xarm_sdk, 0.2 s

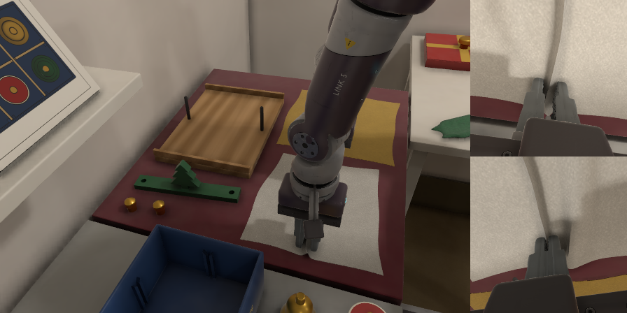R 381 -120 13, -1 0 -100, 100 -6 -1, 2. L 381 72 13, 0 1 -100, -100 4 0, 14. Base. Camera 350 473 533, 27 -72 -64, -95 -30 -6
right.set_servo_cartesian([380.8, -120.1, 13.2, -179.6, 0.0, 86.4])
right.set_gripper_position(20)
left.set_servo_cartesian([381.2, 71.7, 13.2, 179.8, 0.3, -92.3])
left.set_gripper_position(125)
base.move(0.0, 0.0, 0.0)

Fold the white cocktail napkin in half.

right.set_servo_cartesian([382.4, -120.5, 10.7, -179.8, 0.0, 86.3])
right.set_gripper_position(46)
left.set_servo_cartesian([379.8, 72.2, 10.0, 179.6, 0.3, -92.3])
left.set_gripper_position(120)
base.move(0.1, -0.1, 0.0)
